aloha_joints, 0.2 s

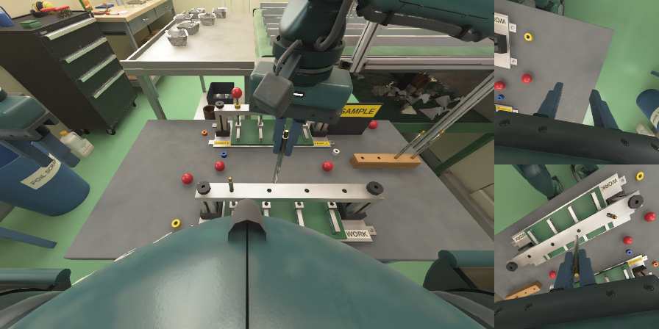R joints 111 28 -80 120 -64 98 -70, 305 -61 276, 0 0 -100, 26 96 0, 9. L joints 91 87 -68 125 104 -109 40, 311 371 233, 0 0 -100, 0 100 0, 45. Torso joints 357. Base. Head 0 52. Camera 105 1 478, 62 0 -78, 0 -100 0
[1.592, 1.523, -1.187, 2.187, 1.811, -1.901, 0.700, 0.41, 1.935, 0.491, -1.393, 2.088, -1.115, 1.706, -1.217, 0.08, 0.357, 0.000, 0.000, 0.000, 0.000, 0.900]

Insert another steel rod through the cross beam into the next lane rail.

[1.591, 1.525, -1.188, 2.187, 1.811, -1.900, 0.699, 0.41, 1.906, 0.471, -1.414, 2.112, -1.152, 1.668, -1.186, 0.00, 0.357, 0.000, 0.000, 0.000, 0.000, 0.899]
